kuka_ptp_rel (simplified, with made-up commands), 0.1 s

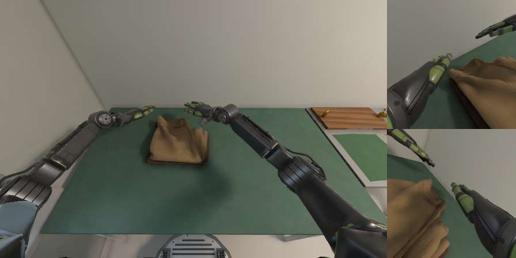R joints 49 18 -51 73 49 -41 6, 632 -13 874, 18 28 -94, 80 51 31, 28, tips 55 104 74, 27 143 97, 5 150 106, -18 145 97, -40 122 85. L joints 42 42 -42 74 81 -40 -2, 613 228 866, 9 -45 -89, -95 23 -21, 29, tips 55 -104 74, 26 -143 97, 5 -153 102, -18 -145 97, -40 -123 85. Torso joints 440. Base. Head 0 48. Camera 103 1 1407, 67 0 -75, 0 -100 0

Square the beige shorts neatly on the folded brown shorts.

R: PTP_REL {A1 -0.30, A2 0.11, A3 -0.40, A4 0.23, A5 0.45, A6 0.48, A7 -1.32}
R: GRIP(28.2)
L: PTP_REL {A1 -0.86, A2 0.50, A3 0.49, A4 0.26, A5 1.90, A6 -0.19, A7 -4.71}
